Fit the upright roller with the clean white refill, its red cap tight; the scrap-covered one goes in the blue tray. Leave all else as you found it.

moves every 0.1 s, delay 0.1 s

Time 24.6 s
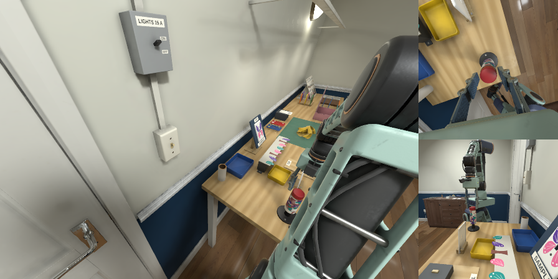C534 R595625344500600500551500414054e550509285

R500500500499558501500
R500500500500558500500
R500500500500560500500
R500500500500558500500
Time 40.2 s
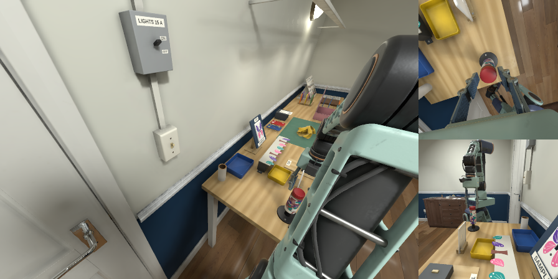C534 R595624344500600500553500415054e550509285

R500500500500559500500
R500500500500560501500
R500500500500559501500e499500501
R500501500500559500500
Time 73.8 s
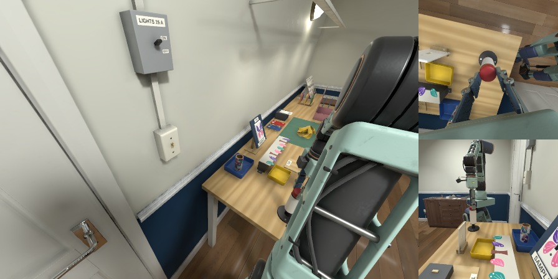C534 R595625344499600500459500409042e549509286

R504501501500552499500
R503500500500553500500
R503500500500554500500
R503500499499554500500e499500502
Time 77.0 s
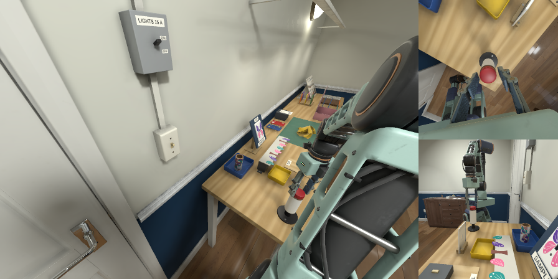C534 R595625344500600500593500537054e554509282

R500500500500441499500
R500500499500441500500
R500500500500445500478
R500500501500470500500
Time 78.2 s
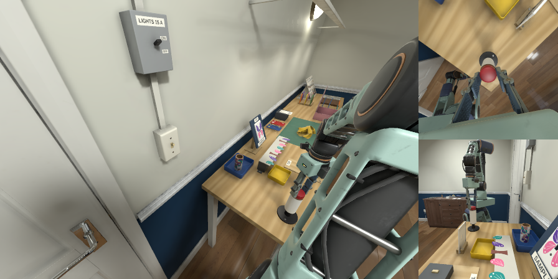C534 R595625344500600500600500504042e553509283

R501500502500561500500
R501500502500563500500e498500503
R501500502500563500500
R501500502500561500500
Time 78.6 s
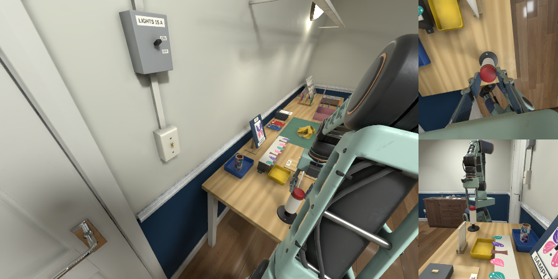C534 R595625344500600500565500424042e551509284

R501500502500561500500
R501500502500561500500
R501500502500562500500
R501500502500562501500
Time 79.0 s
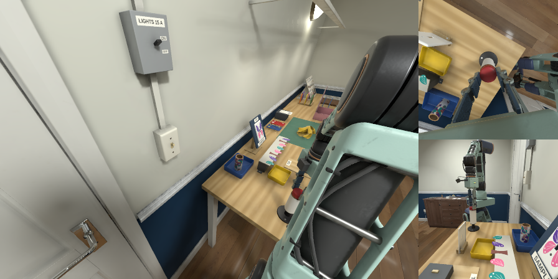C534 R595625344500600500482500402042e549509285

R501500502500562501500
R501500502500561500500
R501500502500561500500e498501503
R501500502500562500500
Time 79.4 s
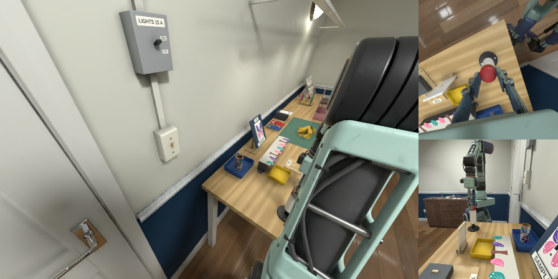C534 R595625344500600500412500452042e547509287

R501500502500562501500
R501500502500561501500
R501500502500558501500
R501500502500537501500
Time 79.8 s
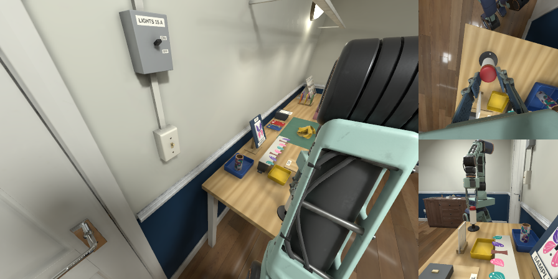C534 R595625344501600500407501537042e545509288

R501500502500515501500
hold
hold
R501500502501493500512
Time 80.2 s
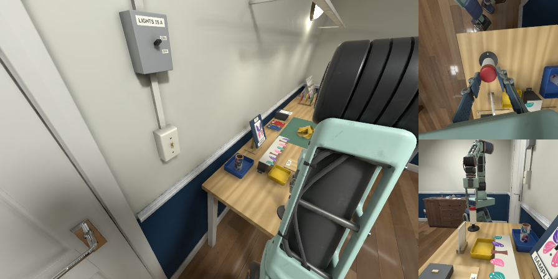C534 R595625344500600499412501548042e545509289

R501500502501482500500
R501501502500465501500
R500501500500450501500
R500500499500443500500
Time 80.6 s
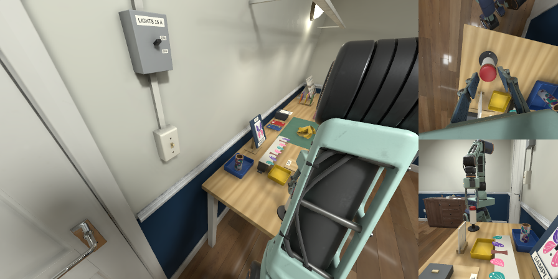C534 R595625344500600500400500501054e546509288

R500499499501441500500
R500500500501442500500e507499494
R501500500500441500500
R501500500500440500500
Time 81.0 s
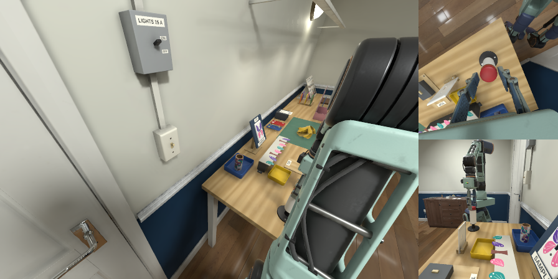C534 R595625344500600500435500424054e548509286

R499500501500440500500
R500500500500442500500
R500500500500441500500
R500500500501440500500
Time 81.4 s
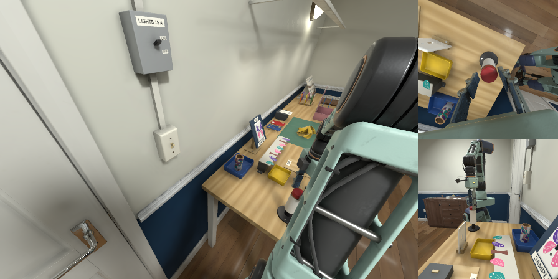C534 R595625344500600500518500402054e550509285

R500500500501441500500
R500500500500442500500
R500500500500442500500
R500500500500441500500e507501494
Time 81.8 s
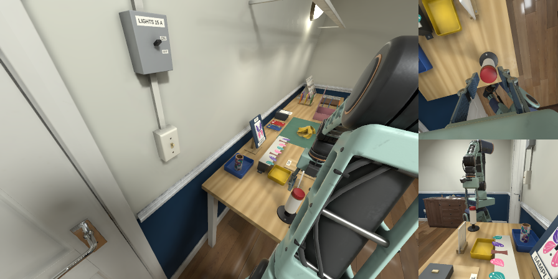C534 R595625344500600500587500451054e552509284

R500500500500440499500
R500500500501441500500
R499500500500441500500
R500500500500441500500
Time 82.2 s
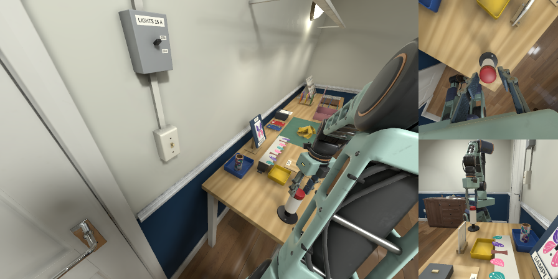C534 R595625344500600500593500537054e554509282

R500500500500441500500
R500500500501441500500
R500500500501445500478
R500500500500470500500
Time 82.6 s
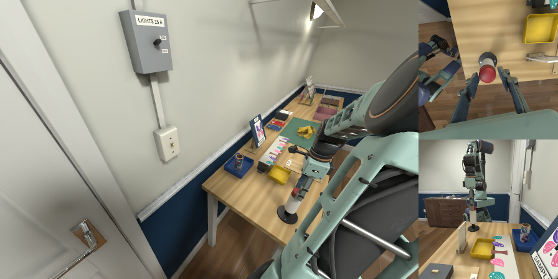C534 R595625344500600500533500594053e557510280

R500500500500498500500
R500500501500528499500
R501500502500550500500e497499502
R501500502500560500500
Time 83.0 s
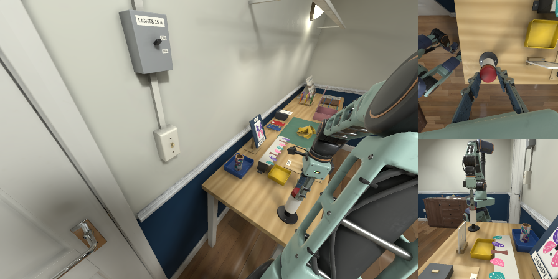C534 R595625344500600499560501580043e556510281

R501500502500561500500
R501500502500561500500
R501500502500562500500
R501500502500562500500
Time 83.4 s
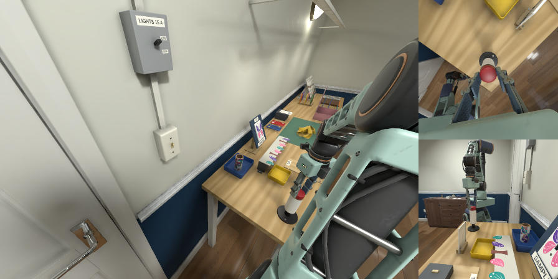C534 R595625344500600500600500504043e553509282

R501500502500563500500
R501500502500561500500
R501500502500562500500e498500503
R501500502500562501500
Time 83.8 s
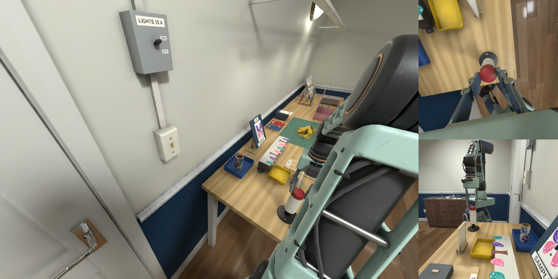C534 R595625344500600500564500424043e551509284

R501500502500561501500
R501500502500561500500
R501500502500562500500
R501500502500563500500
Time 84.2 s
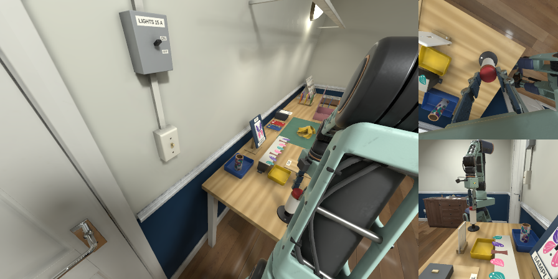C534 R595625344499600500481500402043e549509286

R501500502500561500500
R501500502500562500500
R501500502499562500500
R501500502499563500500e498501503
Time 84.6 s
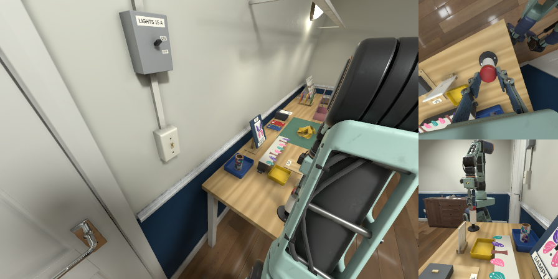C534 R595625344500600500412500453043e547509287

R501499502500562500500
R501499502500562500500
R501499502500558500500
R501499502500536500500
